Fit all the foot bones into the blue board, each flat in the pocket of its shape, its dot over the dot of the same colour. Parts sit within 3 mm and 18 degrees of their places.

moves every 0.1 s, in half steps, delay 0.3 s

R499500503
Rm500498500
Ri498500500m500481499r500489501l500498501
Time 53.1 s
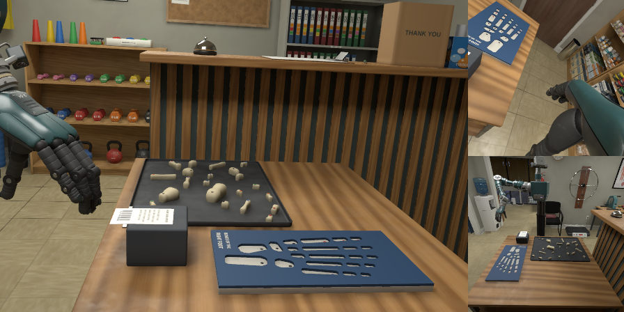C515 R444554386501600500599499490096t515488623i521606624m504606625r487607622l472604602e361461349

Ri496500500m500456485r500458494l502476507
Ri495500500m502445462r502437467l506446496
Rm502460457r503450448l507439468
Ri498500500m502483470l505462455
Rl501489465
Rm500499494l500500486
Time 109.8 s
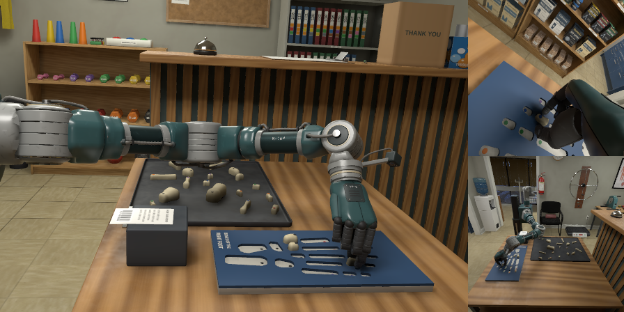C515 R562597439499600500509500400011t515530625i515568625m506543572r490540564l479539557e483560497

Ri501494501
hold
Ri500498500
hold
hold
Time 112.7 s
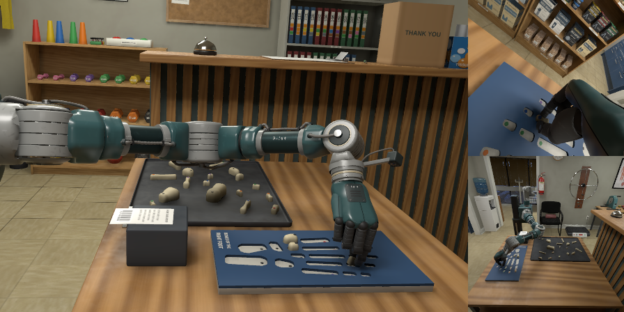C515 R562597439499600501509501400000t515536624i516557626m506544567r490541559l478541554e483560497

Rt500497500i500502500
Rt501497500i500503500
Rt500498500
Rt500499500i499503500
Ri499503500
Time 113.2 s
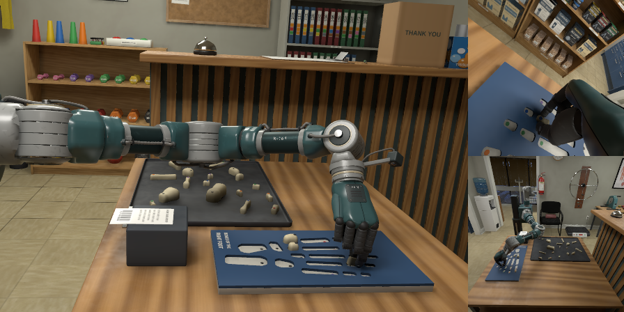C515 R563597439499600501509501400004t515532624i516560626m506544567r490541559l478541554e483560497

hold
hold
hold
R497490499i500501499
R497480499
R496468502500498500500i500499500m500500502r500500502l500500502
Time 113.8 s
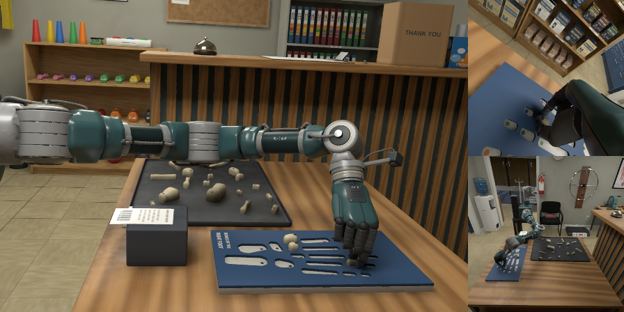C515 R562597439499600501509501400006t515532624i515563626m506544567r490541559l478541554e483560497

R493458509501494502500t500499500i500500501m500499504l500500503
R486448534500480500500m500498504e483480526
R475448560500464500500m500499503r500500502e458486551
R459466596500444500500m500500502r500500502l500500502
R449486620500430500500m500500502r500500502
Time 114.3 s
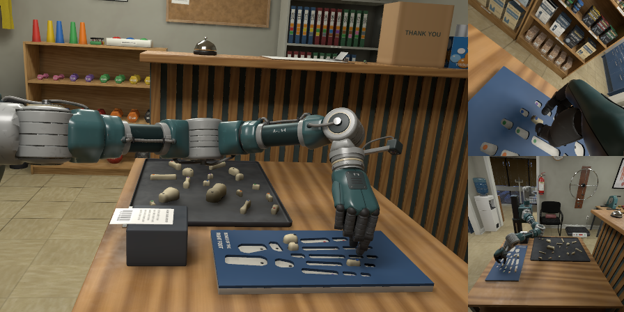C515 R561587443499600501518501402007t515531624i515563626m507542570r490541562l478540556e482557499

R445498637500422500500m500501502r500500502
R444498639500420500500r500500502
R444498639500418500500m500501501r500500502l501499501
R443498637502416499500m500501501e397478550
R442500638502416499500
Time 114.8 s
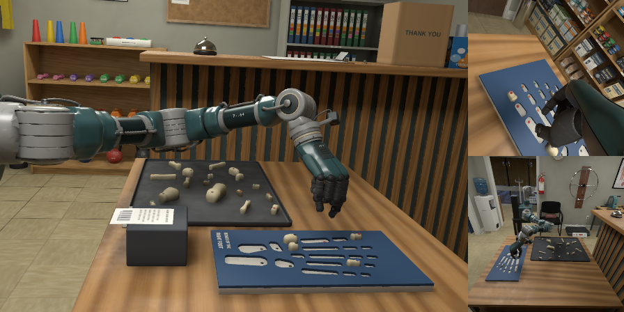C515 R549584473499600500569501428007t515531624i515563626m507543573r490541565l478540558e457557520

R442498640500418500500l500499501
R445498637500420500500
R449502629500424500500
R456518604502436499500
R467534578502452499500
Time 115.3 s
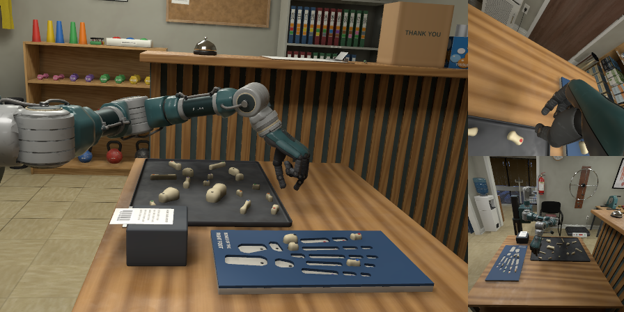C515 R534584510499600500600500494007t515531624i515563626m507543574r490541566l478539560e432552529

R481542544503472501500
R490538519501486502500
R497530503
R497520499
R499510498
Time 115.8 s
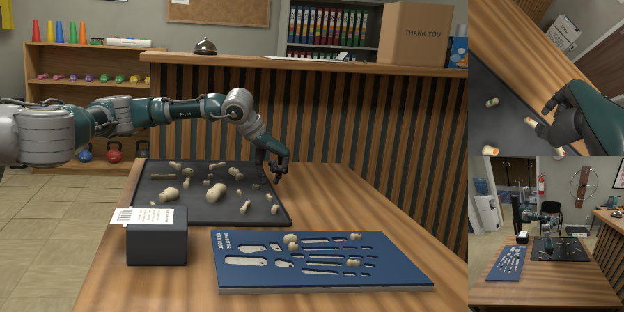C515 R527592528499600500595501532007t515531624i515563626m507543574r490541566l478539560e425554531

R498502496
hold
hold
R501506497500506500500
R504514498500510500500
